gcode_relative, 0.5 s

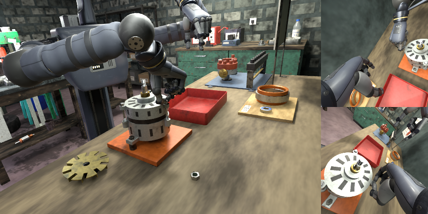R 587 -19 142, 0 0 -100, -28 96 0, 0, tips 17 36 106, 18 57 108, 7 45 63, -10 42 56, -22 42 51. L 512 180 273, 0 0 -100, -97 25 0, 45, tips 15 -6 125, 15 -87 125, 6 -44 74, -10 -40 66, -21 -39 60. Camera 1002 -345 345, -75 55 -37, 62 78 -9

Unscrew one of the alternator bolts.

T1 G91 G1 X0.0 Y-0.2 Z0.3 A0.3 B0.1 C6.6 S0.0
T1 M100 (thumb) -0.2 -2.1 0.7
T1 M100 (index) -0.4 2.0 1.4
T2 G91 G1 X0.2 Y-0.2 Z0.0
